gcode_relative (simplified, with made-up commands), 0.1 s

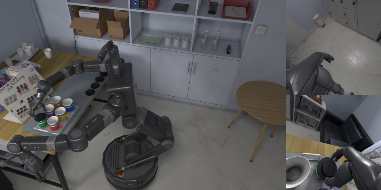R 632 32 888, 0 0 -100, 76 65 0, 60, tips 15 7 125, 24 82 126, 6 82 126, -10 41 62, -22 40 56. L 496 553 941, 25 -9 -96, 83 -49 26, 93, tips 15 7 124, 24 -101 126, 6 -101 126, -10 -41 66, -22 -39 59. Base. Camera -85 1235 2094, -3 -75 -66, -100 5 -1

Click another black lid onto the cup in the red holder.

T1 G91 G1 X-12.2 Y-15.2 Z3.3 A0.0 B0.0 C2.4 S75.4
T1 M100 (index) 0.0 1.5 0.0
T1 M100 (middle) 0.0 0.9 0.0
T1 M100 (little) 0.5 -0.5 1.1
